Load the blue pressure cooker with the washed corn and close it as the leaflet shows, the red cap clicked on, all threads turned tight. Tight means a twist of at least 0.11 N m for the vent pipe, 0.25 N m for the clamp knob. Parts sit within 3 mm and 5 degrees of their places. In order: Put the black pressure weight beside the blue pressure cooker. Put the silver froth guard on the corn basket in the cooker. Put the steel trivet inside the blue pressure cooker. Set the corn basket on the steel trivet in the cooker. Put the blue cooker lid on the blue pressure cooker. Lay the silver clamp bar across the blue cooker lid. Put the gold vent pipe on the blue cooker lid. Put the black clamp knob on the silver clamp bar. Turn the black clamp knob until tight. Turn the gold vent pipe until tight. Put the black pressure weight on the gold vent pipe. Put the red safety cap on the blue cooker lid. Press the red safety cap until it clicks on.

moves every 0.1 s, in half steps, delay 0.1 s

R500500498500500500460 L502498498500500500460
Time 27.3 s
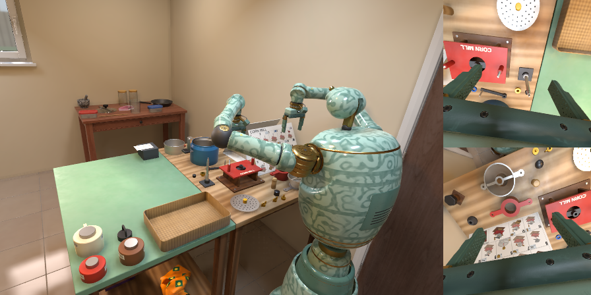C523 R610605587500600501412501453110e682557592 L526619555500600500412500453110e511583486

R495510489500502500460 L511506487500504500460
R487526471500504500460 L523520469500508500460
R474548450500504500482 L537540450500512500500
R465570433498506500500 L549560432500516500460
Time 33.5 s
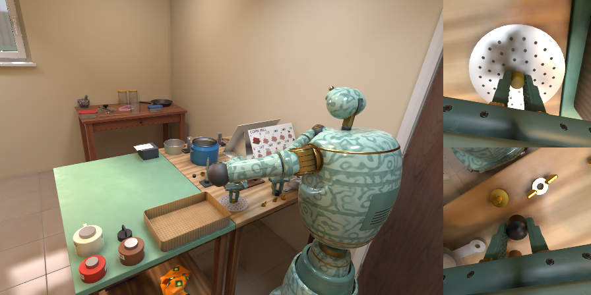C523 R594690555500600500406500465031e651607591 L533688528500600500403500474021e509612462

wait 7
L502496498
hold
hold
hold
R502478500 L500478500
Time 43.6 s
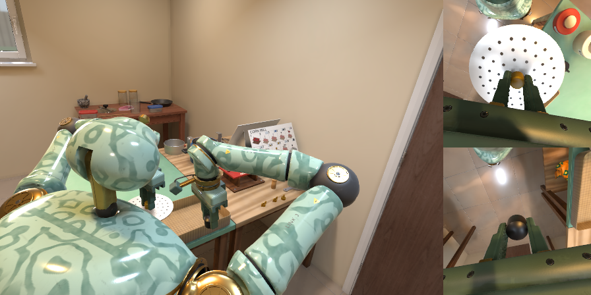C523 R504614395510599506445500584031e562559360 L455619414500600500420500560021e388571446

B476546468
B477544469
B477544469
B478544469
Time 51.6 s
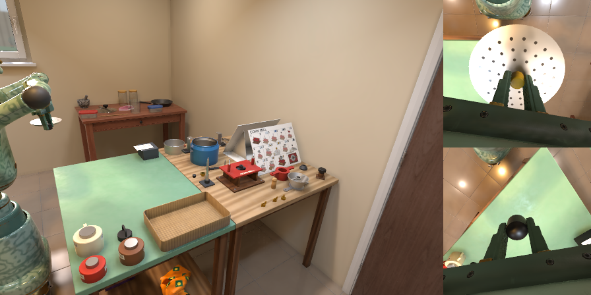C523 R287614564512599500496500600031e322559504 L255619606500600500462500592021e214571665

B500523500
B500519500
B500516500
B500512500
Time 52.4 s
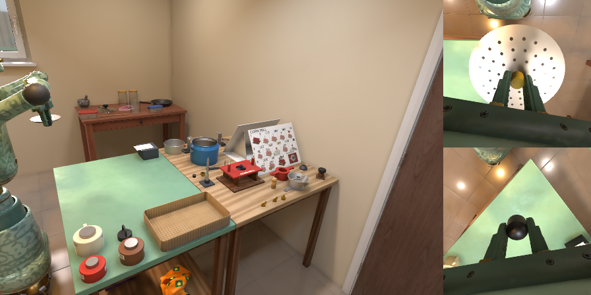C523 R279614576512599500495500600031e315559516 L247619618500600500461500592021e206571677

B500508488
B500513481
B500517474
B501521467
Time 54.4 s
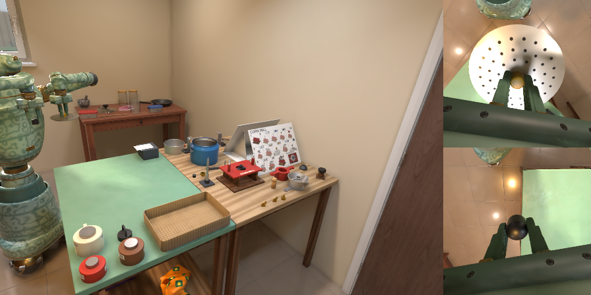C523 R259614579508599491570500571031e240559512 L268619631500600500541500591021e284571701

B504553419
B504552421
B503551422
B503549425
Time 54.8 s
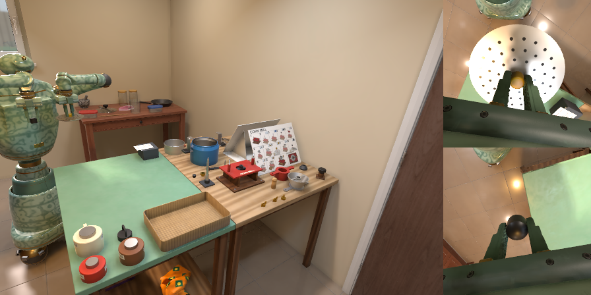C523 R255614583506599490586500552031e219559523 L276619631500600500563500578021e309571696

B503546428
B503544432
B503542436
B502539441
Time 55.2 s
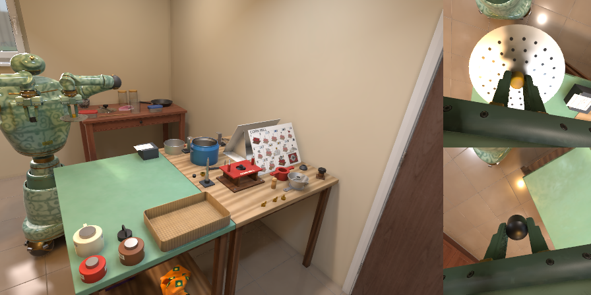C523 R251614587504599489595500531031e203559537 L283619629500600500579500562021e330571685

B502535446
B501532451
B501529457
B501525463
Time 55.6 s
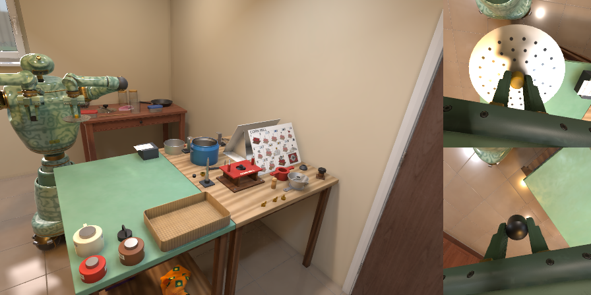C523 R250614591502599488599500515031e194559550 L288619627500600500588500548021e343571674

B501520468
B500516475
B500512481
B500508488
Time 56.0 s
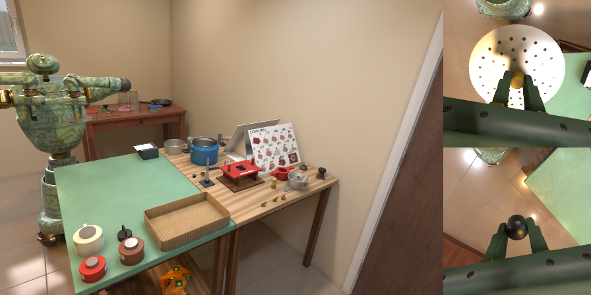C523 R249614593500599488600500505031e189559558 L291619626500600500592500539021e351571667

B500504495
B501503500
B502506502
B503511504
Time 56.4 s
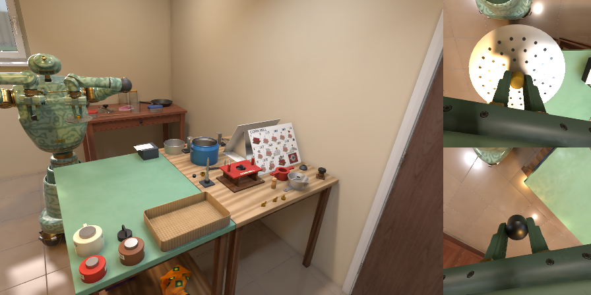C523 R249614594500599488600500503031e189559560 L292619625500600500593500537021e352571665

B504516506
B506522508
B508527509
B509531510
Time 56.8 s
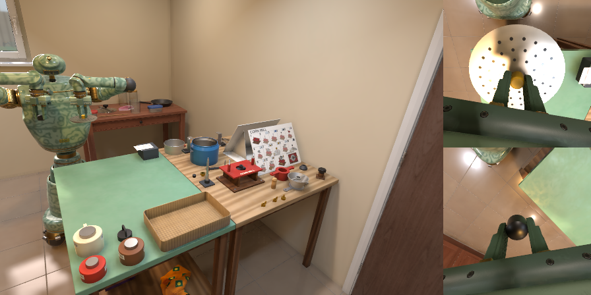C523 R257614597500599488600500504031e198559562 L299619629500600500592500538021e359571670

B510536512
B511541514
B512545515
B513548516
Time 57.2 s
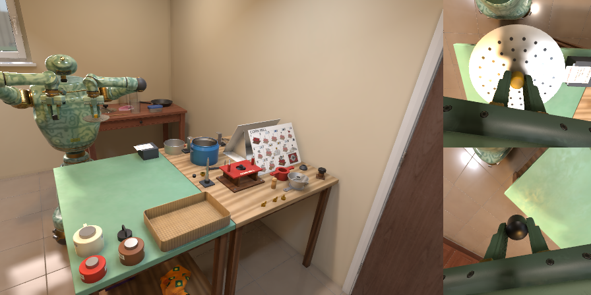C523 R276614603501599488600500508031e218559566 L316619637500600500591500542021e375571680

B514552518
B514556519
B515559520
B516562521
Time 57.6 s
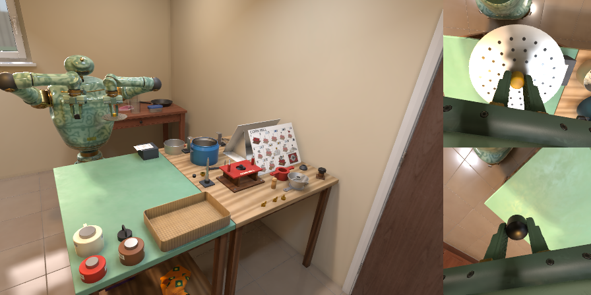C523 R302614613501599488599500513031e246559573 L341619649500600500589500546021e397571695

B517564522
B518566523
B518567523
B518569523
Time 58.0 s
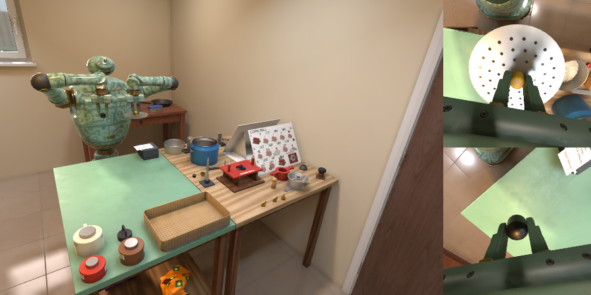C523 R334614628502599488598500520031e281559584 L371619667500600500585500552021e423571717

B518570524
B518571524
B519571524
B519570524
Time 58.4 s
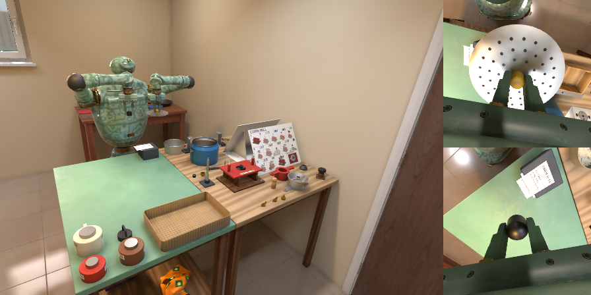C523 R364614645503599488596500526031e318559599 L397619685500600500582500558021e450571742

B518570524
B518569523
B517567523
B517566523
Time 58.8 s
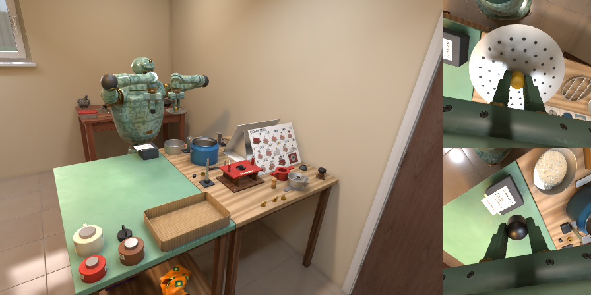C523 R396614666504599489594500533031e354559617 L427619709500600500577500564021e475571769

B517564522
B516561520
B515558519
B515555519
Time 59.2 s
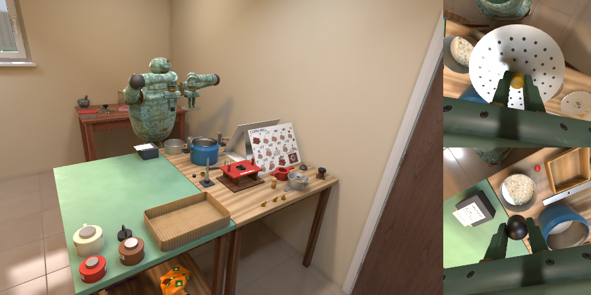C523 R428614690504599489591500540031e385559636 L456619736500600500572500569021e496571795

B514552518
B513548517
B512544515
B511540513
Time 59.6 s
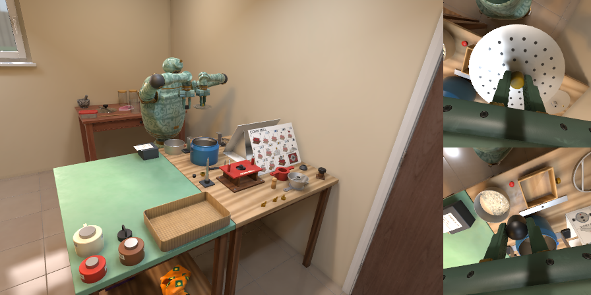C523 R450614709505599489589500545031e410559653 L475619756500600500568500573021e512571818

B510536512
B508531511
B507526509
B506521507
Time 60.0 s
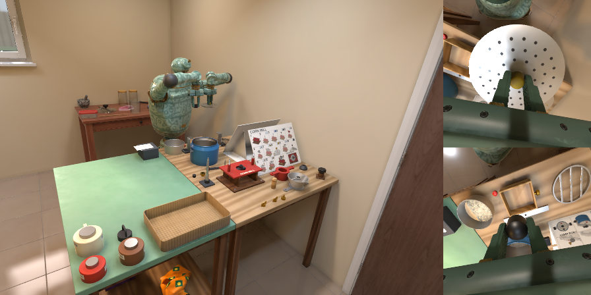C523 R465614723505599489587500549031e427559665 L488619771500600500565500576021e523571834

B504515505
B503510504
B502506502
hold
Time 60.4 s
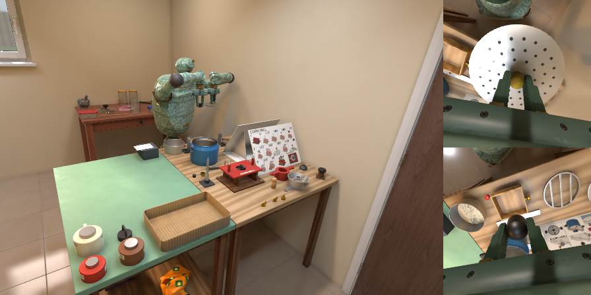C523 R471614730506599489586500550031e434559671 L493619778500600500564500577021e527571842

hold
hold
R500506478500502500500
R501516452502504500500
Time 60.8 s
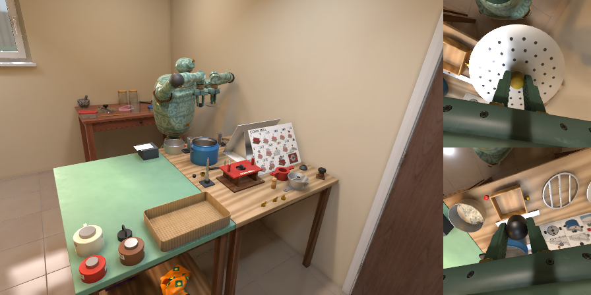C523 R471614730506599490586500550031e435559671 L493619778500600500564500577021e528571842

R501528421502506502500
R501536397502508502500
R500538389502508502500
R500538387502508502500
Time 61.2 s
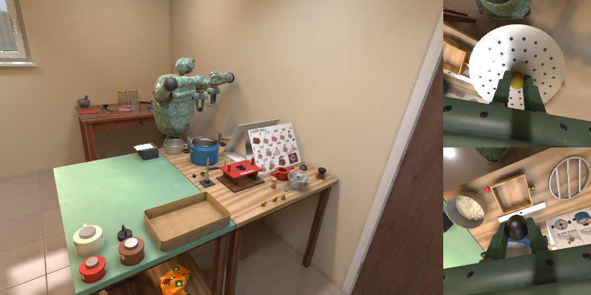C523 R472620714504600492588500547031e424566662 L494619778500600500564500577021e528571842

R500538389502508502500
R494538392502508502500
R479538398502508500500
R461538404502508500500
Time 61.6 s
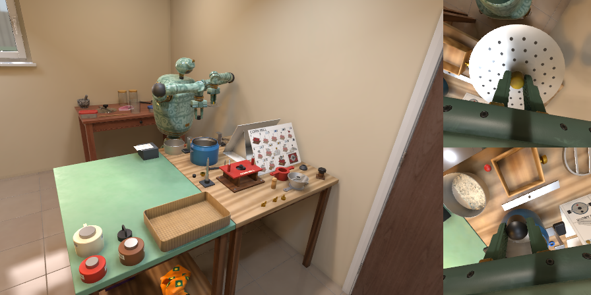C523 R471628689502600495591500541031e408574654 L494619778500600500564500577021e528571842

R442538414502508502500
R427536421502510502500
R417536425502510502500
R412536427502508502500
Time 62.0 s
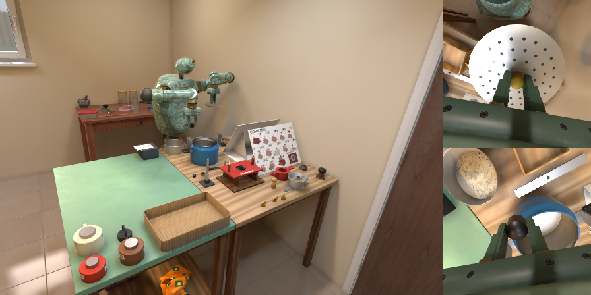C523 R460637670502600497594499535031e388584652 L494619778500600500564500577021e528571842

R412538431500508502500
R419542436500508502500
R432550447502506502500
R447556459500506502500
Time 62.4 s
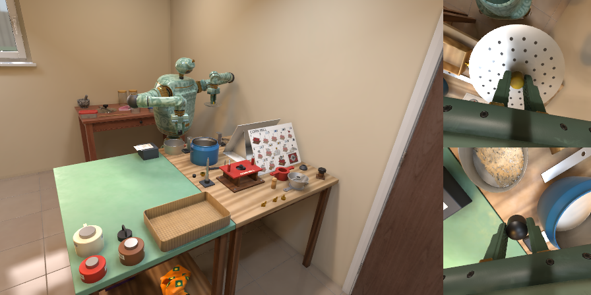C523 R441646655501600499596499529031e367595656 L493619778500600500564500577021e528571842

R467566473500504502500
R483574488
R493578495
R498578500
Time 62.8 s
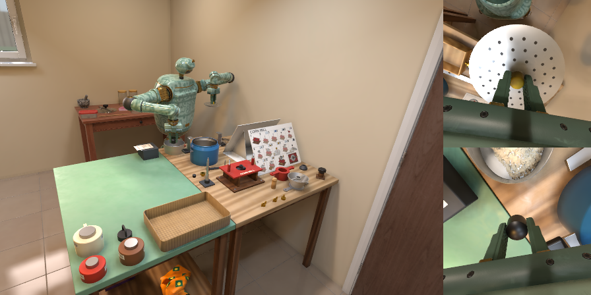C523 R433661648500600500596500527031e361599659 L494619778500600500564500577021e528571842

R500576502
R498574500
R498566502
R500554502
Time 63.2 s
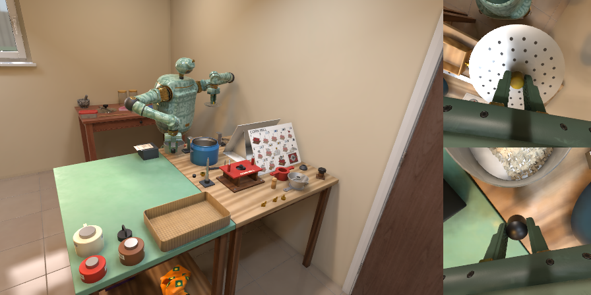C523 R432679648500600500596500527031e365599657 L494619778500600500564500577021e528571842

R500538500
R500526500500502500500
R500516502
R500508500
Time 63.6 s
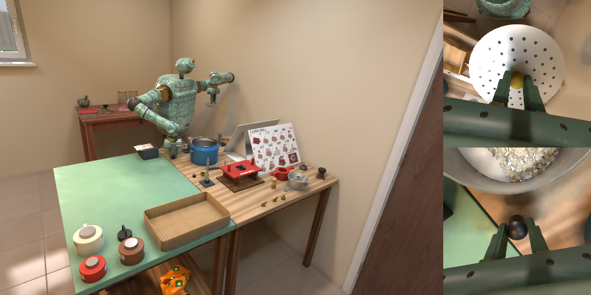C523 R432688648500600500596500527031e369599655 L494619778500600500564500577021e528571842

hold
hold
R498500500500500500511
hold
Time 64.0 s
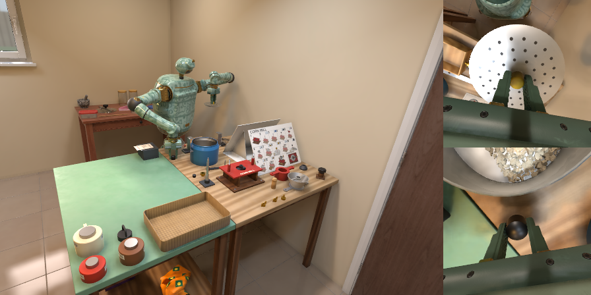C523 R433690648500600500596500526031e370599655 L494619778500600500564500577021e528571842

hold
hold
R500490502
R500476500
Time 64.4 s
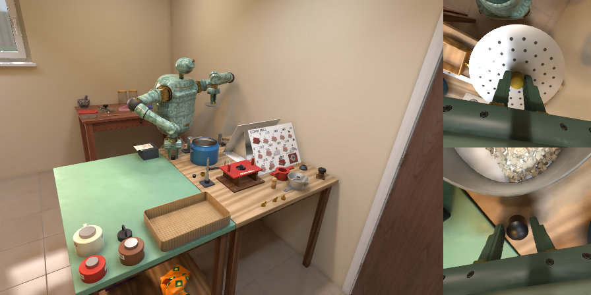C523 R432690648500600500597500526042e369599655 L494619778500600500564500577021e528571842

R500454500
R500432500
R500414500
R500400500500498500500
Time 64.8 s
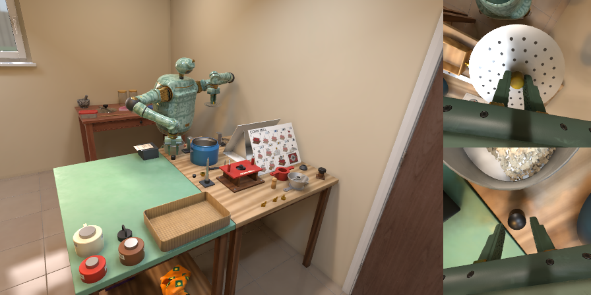C523 R433680648500600500597500526042e365599657 L494619778500600500564500577021e528571842

R500392500
R500386502
R507392509500498502493
R520404520
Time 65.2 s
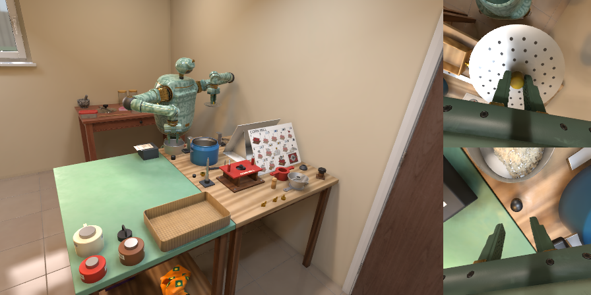C523 R433657648501600500596499527042e360598659 L494619778500600500564500577021e528571842

R541430540502496502500
R561460562504492502500
R575480576504492502500
R582490584504492502500
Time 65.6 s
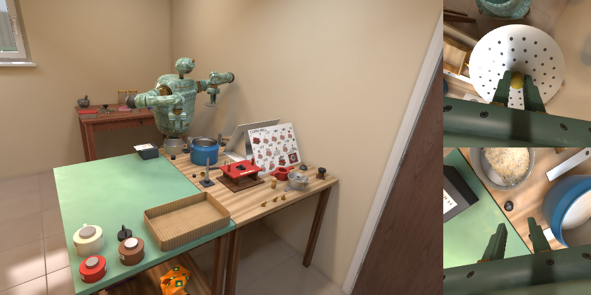C523 R441641656500600501595500530035e369594655 L493619778500600500564500577021e528571842

R586494587504490502500e608468480
R586494589504490502500
R586494589504490500500
R586500587504492500500
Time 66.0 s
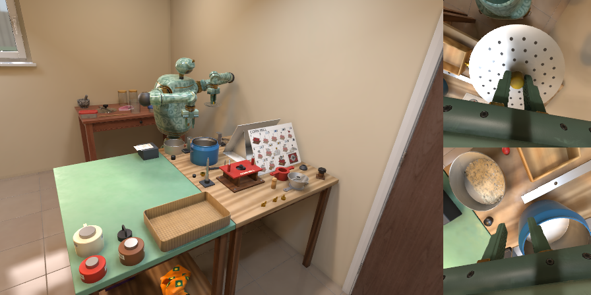C523 R460640675498600503593501537035e392588651 L494619778500600500564500577021e528571842

R586506585504492500500
R586512585504490500500
R584522585506490499500
R582532584504492500500
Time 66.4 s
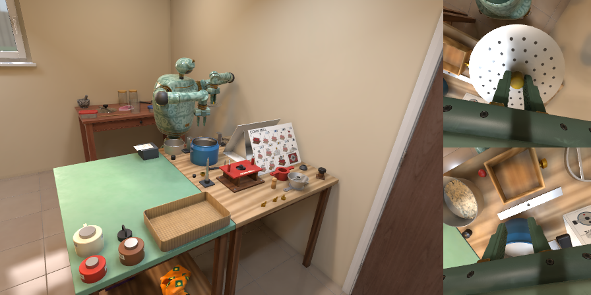C523 R476640691497600505591501542035e418586654 L494619778500600500564500577021e528571842

R582538584504492500500
R582540584504492500500
R581542582504492500500
R583542581504490500500
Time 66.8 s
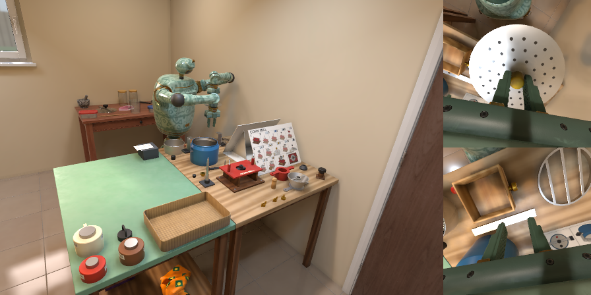C523 R497648712495600508587501549035e441590664 L494619778500600500564500577021e528571842

R581544582502490500500
R579544580502492500500
R568550569504494498500
R548560549502496498500
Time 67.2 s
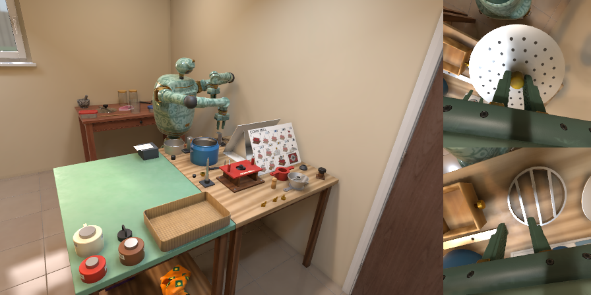C523 R515658729492599509584501555035e460596682 L494619778500600500564500577021e528571842

R527558527
R511548511502498498500
R502530502
R500512498500500498500
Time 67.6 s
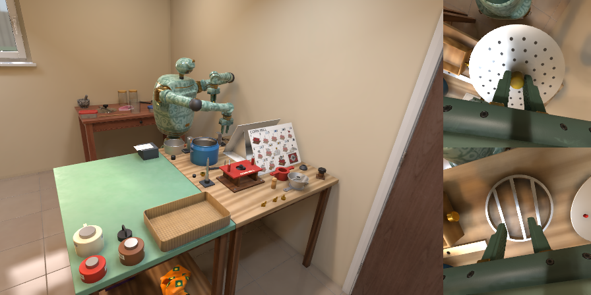C523 R522669736492599510582501557035e465603692 L494619778500600500564500577021e528571842

hold
R500500500
hold
R500486500
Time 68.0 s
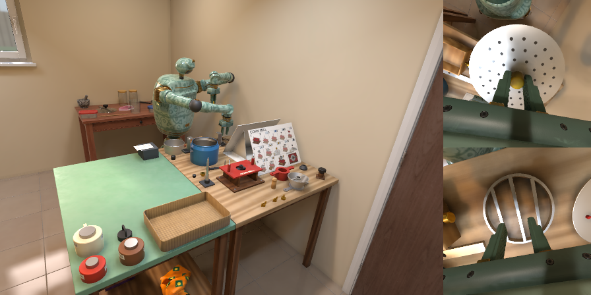C523 R522671736493599510582500557035e465604692 L494619778500600500564500577021e528571842

R498462502
R496432502
R496404502
R498398502
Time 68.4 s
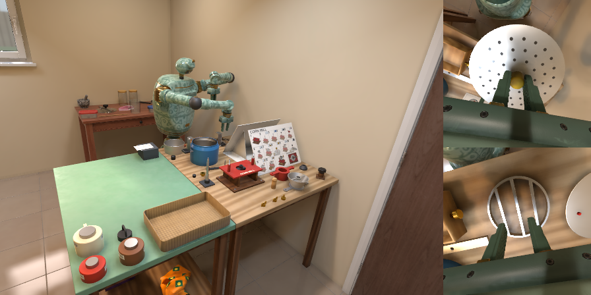C523 R521660736493599510582500557035e465599691 L494619778500600500564500577021e528571842

R498412500
R500468498
R502550498
R502598498e504566502
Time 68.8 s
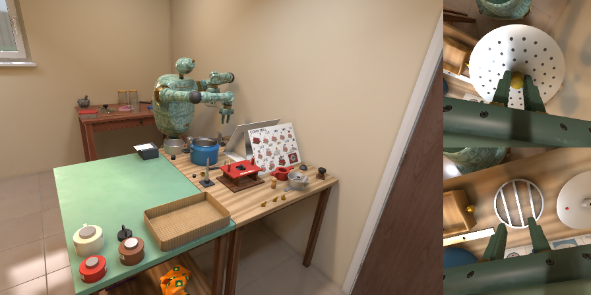C523 R521649736493599510582500557035e464589690 L493619778500600500564500577021e528571842

R500602500
R498582500
R498554500
R498528502
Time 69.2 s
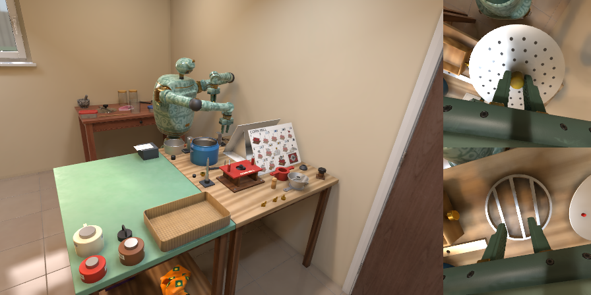C523 R522669736493599510582500557035e465602691 L494619778500600500564500577021e528571842

R498510502
hold
hold
hold
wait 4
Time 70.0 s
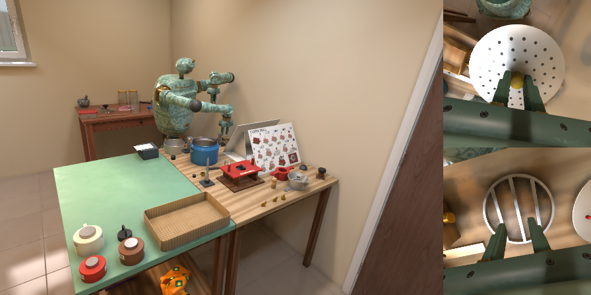C523 R522671736493599510582500557035e465604692 L494619778500600500564500577021e528571842

R498514502
R498532504
R498550504
R496560504
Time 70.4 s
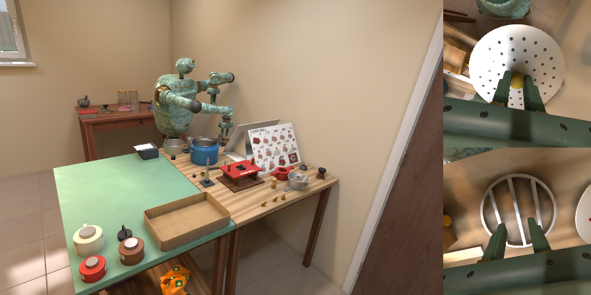C523 R522676737493599510582500557035e465606692 L494619778500600500564500577021e528571842

R498556502
R498546500
R498532500
R498520500
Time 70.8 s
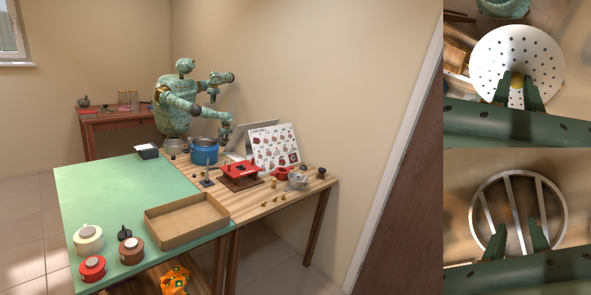C523 R521688737493599510582500557035e465613695 L494619778500600500564500577021e528571842

R500508500
hold
hold
R498498500500500500465
hold
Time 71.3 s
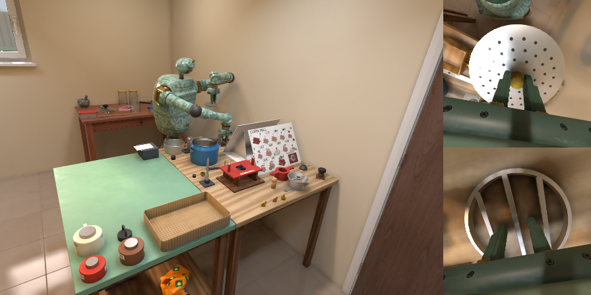C523 R521690737493599510582500557035e465615696 L494619778500600500564500577021e528571842

hold
hold
hold
hold
R500480500
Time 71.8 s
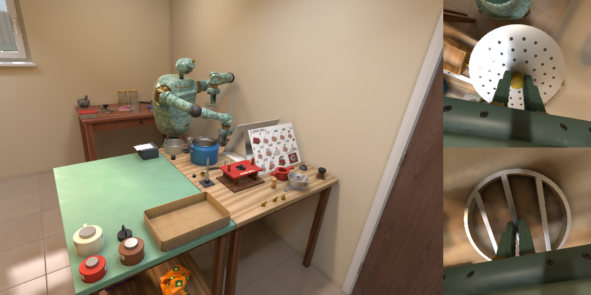C523 R521689737493599510582500557007e465615695 L494619778500600500564500577021e528571842

R500460500
R500434500
R498416500
R495408494500504500500
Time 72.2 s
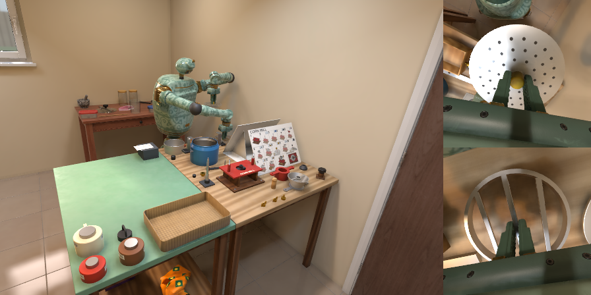C523 R521679737493599510582500557007e465610693 L494619778500600500564500577021e528571842

R493410487500508500500e491454475
R487418469500516502500
R480424450500526502500
R472430431500536500500
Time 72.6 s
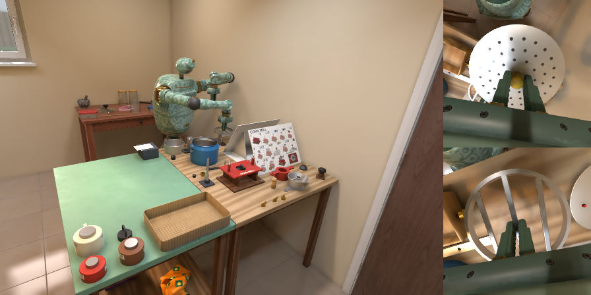C523 R519660732494599511587500548007e463599687 L494619778500600500564500577021e528571842

R467434417500542500500
R464434409500546502500
R464436409500546502500
R462440410500548502500
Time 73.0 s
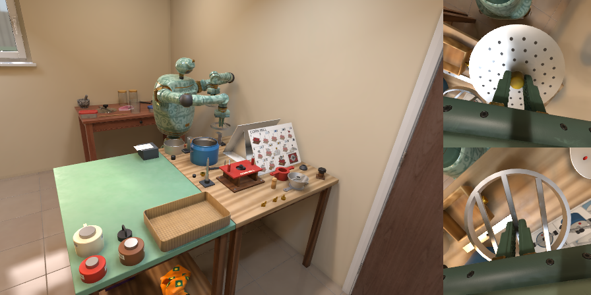C523 R512645714498599512598499518007e451591673 L494619778500600500564500577021e528571842

R462444408500548502500
R463452403500548502500
R463464401500550500500
R461478400498552500500
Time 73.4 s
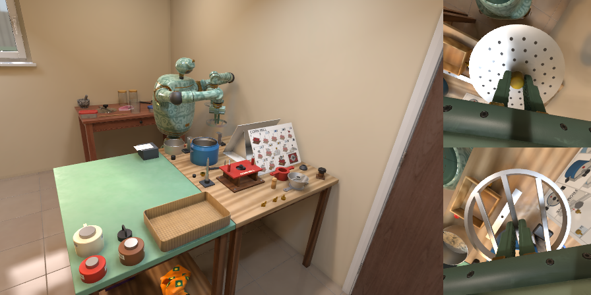C523 R504634693503599513598500481007e436586662 L494619778500600500564500577021e528571842

R459488398498552502500
R458496396498552502500
R460498396500552500500
R460498396500552500500
